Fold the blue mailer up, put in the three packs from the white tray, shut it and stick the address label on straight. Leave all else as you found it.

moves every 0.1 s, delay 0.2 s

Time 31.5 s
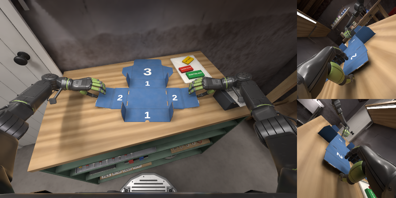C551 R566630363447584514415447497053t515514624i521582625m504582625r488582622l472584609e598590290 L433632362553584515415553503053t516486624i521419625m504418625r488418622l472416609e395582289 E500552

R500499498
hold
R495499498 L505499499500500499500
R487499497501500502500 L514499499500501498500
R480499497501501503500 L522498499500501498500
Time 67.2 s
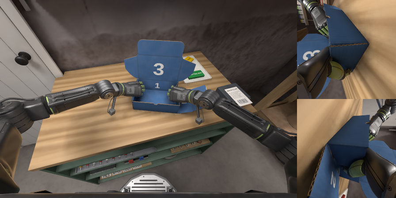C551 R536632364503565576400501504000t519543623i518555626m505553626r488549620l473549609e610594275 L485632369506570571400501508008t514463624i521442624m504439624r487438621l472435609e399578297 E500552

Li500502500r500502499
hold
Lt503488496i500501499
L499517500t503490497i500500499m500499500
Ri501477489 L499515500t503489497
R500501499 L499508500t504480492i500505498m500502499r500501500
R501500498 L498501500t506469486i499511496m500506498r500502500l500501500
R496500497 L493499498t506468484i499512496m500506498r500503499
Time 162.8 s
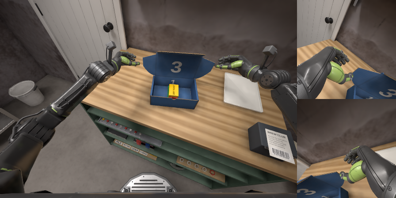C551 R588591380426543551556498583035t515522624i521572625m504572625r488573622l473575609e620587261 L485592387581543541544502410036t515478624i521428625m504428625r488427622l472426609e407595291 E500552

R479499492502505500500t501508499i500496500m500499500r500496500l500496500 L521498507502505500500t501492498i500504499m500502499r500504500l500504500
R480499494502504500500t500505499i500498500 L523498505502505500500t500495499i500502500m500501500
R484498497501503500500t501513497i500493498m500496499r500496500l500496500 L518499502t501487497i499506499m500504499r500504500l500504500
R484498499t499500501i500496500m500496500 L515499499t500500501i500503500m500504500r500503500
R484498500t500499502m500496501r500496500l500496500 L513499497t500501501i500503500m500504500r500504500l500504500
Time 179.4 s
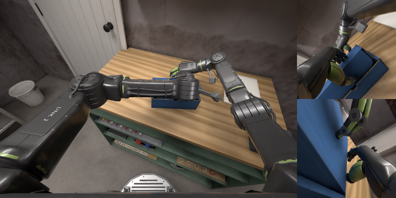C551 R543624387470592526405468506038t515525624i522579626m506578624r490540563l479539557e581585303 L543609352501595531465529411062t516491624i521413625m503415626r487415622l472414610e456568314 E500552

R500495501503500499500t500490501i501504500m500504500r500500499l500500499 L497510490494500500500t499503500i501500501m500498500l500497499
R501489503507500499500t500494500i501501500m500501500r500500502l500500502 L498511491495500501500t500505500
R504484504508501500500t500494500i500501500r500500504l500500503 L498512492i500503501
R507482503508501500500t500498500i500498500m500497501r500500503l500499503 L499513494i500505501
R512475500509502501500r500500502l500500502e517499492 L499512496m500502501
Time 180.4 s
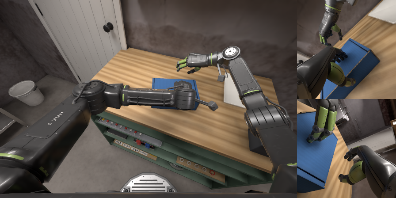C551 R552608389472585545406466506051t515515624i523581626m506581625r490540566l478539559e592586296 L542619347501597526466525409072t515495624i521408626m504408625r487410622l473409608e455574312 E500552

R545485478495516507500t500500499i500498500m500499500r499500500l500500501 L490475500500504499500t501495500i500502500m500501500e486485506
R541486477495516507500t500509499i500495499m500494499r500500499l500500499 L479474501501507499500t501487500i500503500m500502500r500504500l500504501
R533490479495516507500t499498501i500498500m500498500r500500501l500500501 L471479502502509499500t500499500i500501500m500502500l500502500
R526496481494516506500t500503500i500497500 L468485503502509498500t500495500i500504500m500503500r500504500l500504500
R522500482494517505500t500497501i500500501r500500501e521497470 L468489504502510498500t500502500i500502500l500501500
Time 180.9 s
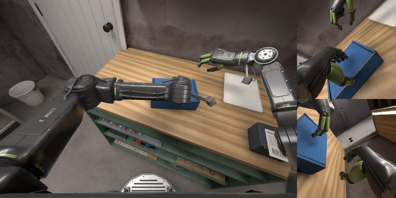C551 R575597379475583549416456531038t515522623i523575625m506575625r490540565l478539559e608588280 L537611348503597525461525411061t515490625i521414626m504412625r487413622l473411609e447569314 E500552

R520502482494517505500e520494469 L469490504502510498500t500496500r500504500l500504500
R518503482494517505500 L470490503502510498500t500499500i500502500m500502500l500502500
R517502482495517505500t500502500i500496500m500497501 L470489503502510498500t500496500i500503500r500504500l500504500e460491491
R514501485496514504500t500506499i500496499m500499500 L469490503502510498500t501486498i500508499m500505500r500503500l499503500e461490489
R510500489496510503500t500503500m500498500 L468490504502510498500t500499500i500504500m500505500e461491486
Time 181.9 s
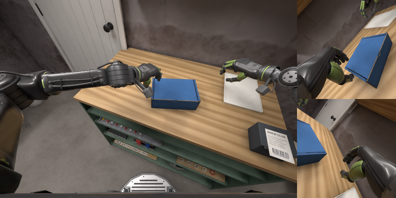C551 R593598365484588546448453572027t515527624i523568625m506569625r490540566l479539559e625582254 L505599353520593529433535434045t515482624i521423625m504420625r487422622l472420609e404560305 E500552

L496498500t500493499i500504499m500500499
Lt500499500i500501500m500501500
Lt500502500i500499500
Lm500502501
hold
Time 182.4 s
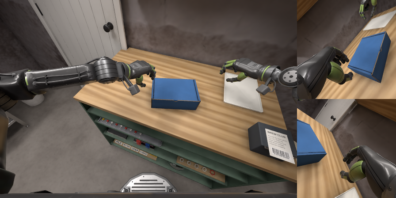C551 R593598365484588545449453572029t515524624i523569625m506569625r490540566l479539559e625582255 L500597354523593529430536439036t515477624i521428625m504424625r487425622l472423609e398558302 E500552

hold
R499499499 L498499498
hold
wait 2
B499502494
B496506480
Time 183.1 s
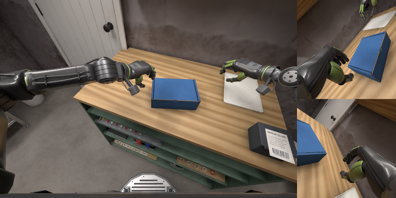C551 R593598365484588545449453572029t515524624i523569625m506569625r490540566l479539559e624582255 L500597354523593529430536439040t515481624i521426625m504426626r487425622l472423609e398558301 E500552

B492511464
B489516450
B488520440
B487522434
B486522432
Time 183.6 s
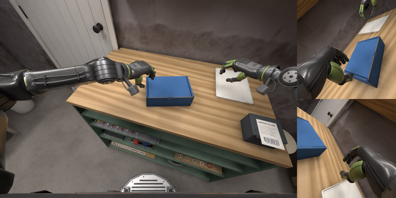C551 R593598365484588545449453572029t515524624i523569625m506569625r490540566l479539559e624582254 L500598353523593529430536439040t515481624i521426625m504426626r487425622l472423609e397558300 E500552

R499500501 B487521434
B489519440
B490516451
B493511464
B496506480
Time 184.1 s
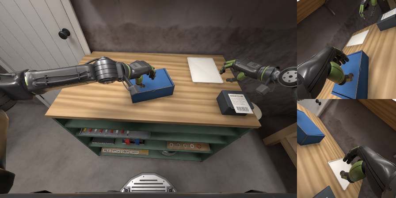C551 R593598366484588546449453572029t515524624i523569625m506569625r490540566l479539559e625582255 L500597354523593529430536439040t515481624i521426625m504426626r487425622l472423609e398558302 E500552

hold
hold
hold
hold
hold
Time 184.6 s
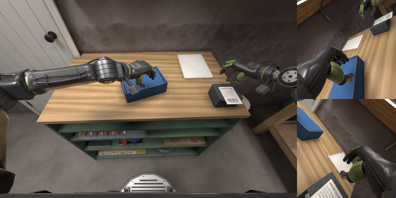C551 R593598366484588545449453572029t515524624i523569625m506569625r490540566l479539559e624582255 L500598354523593529430536439040t515481624i521426625m504426626r487425622l472423609e398558301 E500552

hold
hold
hold
hold
R504500487503505502500t500502500m500499500 L490499505499502502500t500490500i500510500m500506499r500510500l500510500
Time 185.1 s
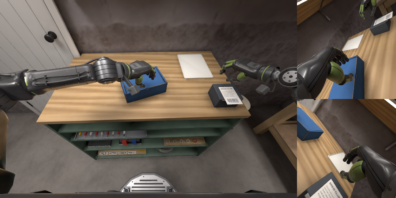C551 R593598365484588546448453572029t515524624i523569625m506569625r490540566l479539559e625582255 L500597354523593529430536439040t515481624i521426625m504426626r487425622l472423609e398558302 E500552

R507500475506510504500t501510498i500496499m500495499r500500498l500500499 L480499510497504504500l500511500
R507499470506511504500t500504500i500498500m500498500r499500500l501500500e508494458 L476497511497504504500t500496500i500505500m500505500r500505500l500504500
R505499471506511505500t501511497i499494499m500495498r500500498l500500498e497512462 L476497512497504504500t500497500i500503500m500504500r500503500l500502500
R506502472506511505500t500499500i500501500m500499500r500500501l500500501e488527463 L476499514496505505500t500501500i501500500m500501500
R508502471507512505500t500495501i500501501m500501501e481533461 L475499515496505505500t501493499i500504499m500501500
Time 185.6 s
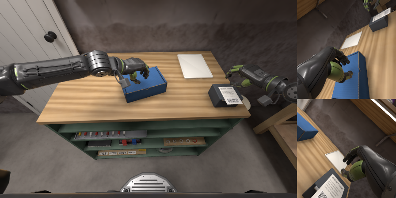C551 R596597356486583554461445574020t515531623i523566625m506566625r490540565l479539559e628579242 L492597358519595524425530441025t515473624i521434625m504432625r487433622l472431610e396552300 E500552

R511502461509516507500i501502501e466543450 L468499519495506507500t500499500i500501500m500502500
R512501452511519508500m500502501e450549442 L459498524494508509500t500493498i499504499
R511501456510517507500e449539451 L456498525494510509500t499502500i500499500
R508501469507512505500 L457499524494510508500t500496499i500502499
R504501485504507503500 L466499520495508507500t500505501i500498501
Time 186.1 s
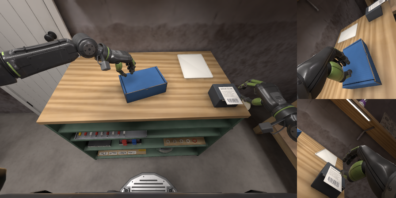C551 R602598336494571571490429570024t515527624i524567625m506566625r490540566l478539560e612599216 L474598370507599513415513448016t515467623i521438625m504435625r487435622l472432610e394547299 E500552

R501501496 L477500515496506506500t500498500i500501500m500501500
L488499508t501493498i500504499m500503499
L496499501t500502501i500499500m499500500
Li500497501m500499501
hold
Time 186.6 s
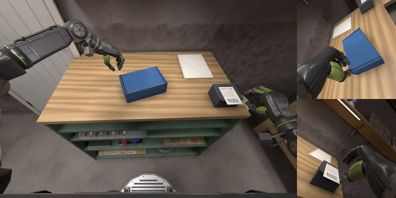C551 R604598331498567575499425567024t515527624i524567625m506567625r490540566l478539560e601606207 L460598378498600505410501457011t516465622i521440624m504437625r487435622l472432610e399549303 E500552

R499500499
R499507501502500500500
R499515503506499500500
R500523505509499500500
R501530507511500500500
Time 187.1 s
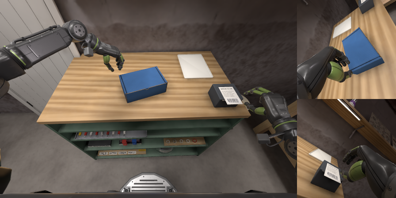C551 R604600331498565576498424565024t515527624i524567625m506567626r490540566l478539560e601606207 L460598378498600506410501457020t515471624i521436625m504435626r487435622l472432610e399548303 E500552

R502534508510501500500
R502531508509501500500
R500517505
R498504501
hold
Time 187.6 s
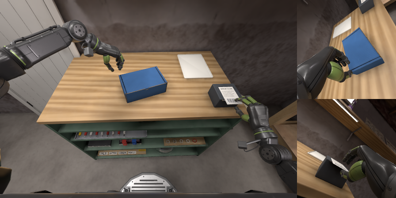C551 R604617336497551586498414551024t515527624i524567625m506567626r490540566l478539560e614594210 L460598378498600506410501457020t515471624i521436625m504435626r487435622l472432610e399548303 E500552

hold
R500498499
hold
R500498501
R499498503
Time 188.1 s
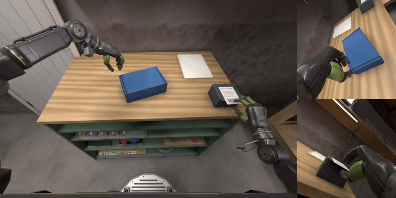C551 R604617336497551586499414550024t515527624i524567625m506567626r490540566l478539560e614594211 L460598378498600506410501457020t515471624i521436625m504435626r487435622l472432610e399548303 E500552

R499498507
R499499510
R499498512501500500500
R499498512
R499498509t500504500i500495500m500495500
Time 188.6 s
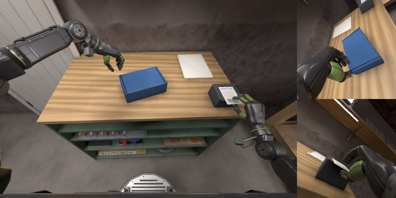C551 R604617340497550586499414550024t515527624i524567625m506567626r490540566l478539560e614596213 L460598378498600506410501457020t515471624i521436625m504435626r487435622l472432610e399548303 E500552

R500498503
R500498498t500504500i500495500m500494500
R499497496t500503500i500495500m500494500
R499497497t500503500i500495500m500494500
R500497498t499503501i500494500m500494500
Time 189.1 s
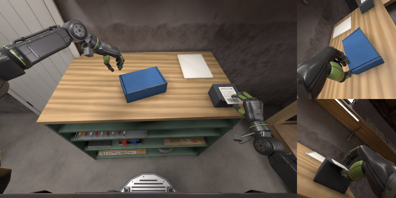C551 R604616343497550587499413550014t515531624i524561626m506561626r490540566l478539560e614598217 L460598378498600506410501457020t515471624i521436625m504435626r487435622l472432610e399548303 E500552

R500496498t499504501i500494500m500494500
Rt500505500i500494500m500494500
R499497497t500507499
Rt500507499
Rt500505500m500498499
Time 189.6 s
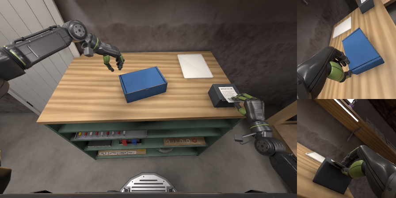C551 R604615342497550587499413550000t515537625i524552626m506552626r490540566l478539560e614597216 L460598378498600506410501457020t515471624i521436625m504435626r487435622l472432610e399548303 E500552

Rt501505498i498495498m500495497l501500499
R499496500t501510496i498492497m499492496r500500497l501500497
R499491502t502514494i497491496m499491495
R499485506t502515494i498493497r500500497l501500497
R499479510m499493496r500500497l501500498
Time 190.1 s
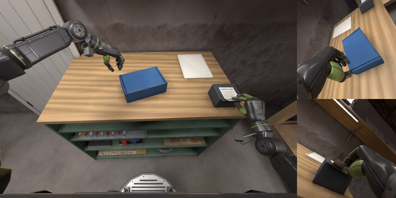C551 R604614342497550587499413550000t515538625i524550625m506550626r490540564l479539558e614597215 L460598378498600506410501457020t515471624i521436625m504435626r487435622l472432610e399548303 E500552

R499475513l500500498
R498472516i498493498r500500497l500500498
R498468515500499500500l500500498
R497461511r500501497l500501498
R499459500
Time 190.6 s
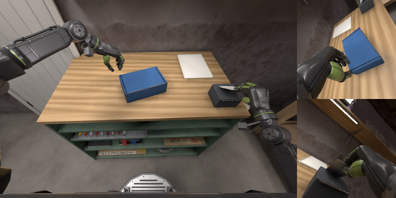C551 R604602350497550587499413550000t515539624i524550626m506550625r490540560l479539554e608606220 L460598378498600506410501457020t515471624i521436625m504435626r487435622l472432610e399548303 E500552

R500462486
R500472483r500501498l500501498
R500487490
hold
Rr499502499l500501500
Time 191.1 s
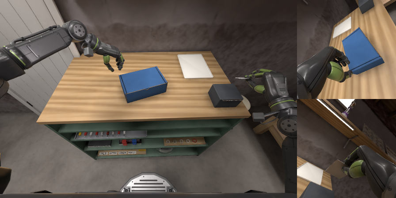C551 R604584347497550587498413550000t515539624i523550625m506550625r490541557l478541552e600614226 L460598378498600506410501457020t515471624i521436625m504435626r487435622l472432610e399548303 E500552

hold
hold
R487498502501499500500 L500499499
R474498505502498500500 L501499499
R460498510502497500500e472519520 L502500500
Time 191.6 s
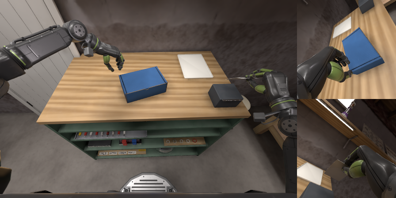C551 R603584347497550587498413550000t515539624i523550625m506550625r490543556l478542551e600614226 L460598378498600506410501457020t515471624i521436625m504435626r487435622l472432610e399548302 E500552

R449498513503495500500e465521525
R444497514503495501500e463519525 L501500500
R444497513503495501500e463515523 L502500499
R445497512503495500500e462512521 L503500499
R445498512503495500500e469508519
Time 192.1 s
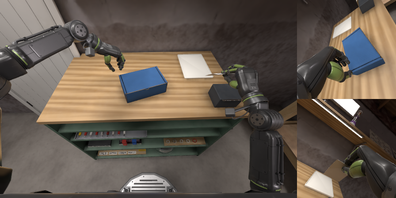C551 R579584354491546588496411546000t515539624i523550625m506550625r490543556l478542551e584623236 L461599378498600506410501457020t515471624i521436625m504435626r487435622l472432610e400549303 E500552

R446499513503495501500e481504516 L502500499
R446500513503495501500e480502516 L503500500
R447501513503495501500e472502516
R446502513503495501500e467502516 L502500500
R446502513503495500500e468500515 L502500499e503497502
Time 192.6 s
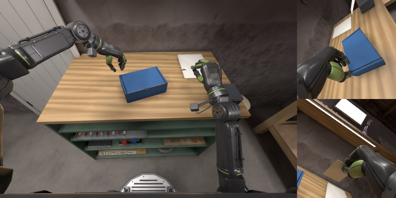C551 R545584363481540590492409540000t515539624i523550625m506550625r490543556l478542551e564628248 L463600378498600506410501457020t515471624i521436625m504435626r487435622l472432610e401549304 E500552

R446502513503495500500 L503500499
R447503513503495501500t501515495m499494497e478496516
R447503513503495501500e485496518 L503500500
R447503513503495501500e486494520 L503500500
R449503513503495501500e483493519 L503499499
